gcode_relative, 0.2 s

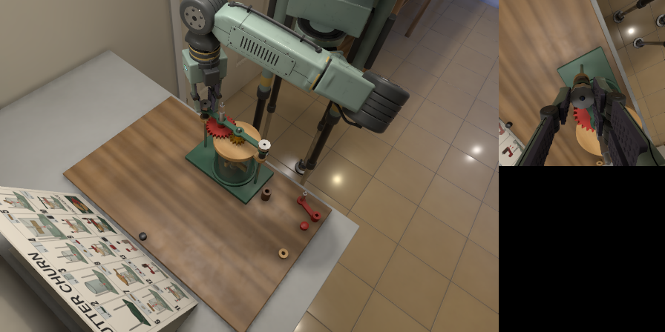R 516 -193 209, 0 0 -100, -71 70 0, 27. Base. Camera 1025 50 807, -54 -11 -84, -36 93 11

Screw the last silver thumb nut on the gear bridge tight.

G91 G1 X-0.6 Y-0.2 Z0.1 A-0.1 B-0.2 C-5.4 S18.1
